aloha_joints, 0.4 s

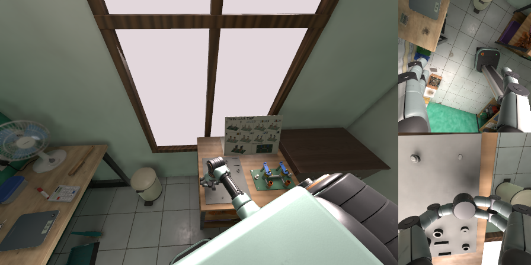R joints -3 4 89 8 -84 -68, 405 -244 40, 3 7 -100, 38 92 7, 29, tips 0 -25 129, 12 22 130, -12 21 131. L joints 25 82 114 -87 115 -63, 389 453 521, 1 -1 -100, 0 -100 1, 126, tips 0 75 145, 12 -74 147, -12 -74 147. Torso joints 899. Base. Head -26 46. Camera 125 -33 862, 63 -30 -72, -43 -90 0
[0.428, 1.426, 1.993, -1.515, 2.001, -1.104, 1.00, 0.000, 0.075, 0.145, 0.012, -0.074, 0.147, -0.012, -0.074, 0.147, -0.048, 0.065, 1.545, 0.134, -1.467, -1.190, 0.23, 0.000, -0.025, 0.129, 0.012, 0.022, 0.130, -0.012, 0.021, 0.131, 0.899, 0.000, 0.000, 0.000, -0.449, 0.801]

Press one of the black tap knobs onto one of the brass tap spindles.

[0.429, 1.424, 1.993, -1.516, 2.003, -1.104, 1.00, 0.000, 0.075, 0.145, 0.012, -0.074, 0.147, -0.012, -0.074, 0.147, -0.055, 0.068, 1.604, 0.136, -1.521, -1.183, 0.11, 0.000, -0.017, 0.127, 0.012, 0.015, 0.128, -0.012, 0.014, 0.128, 0.899, 0.000, 0.000, 0.000, -0.448, 0.801]
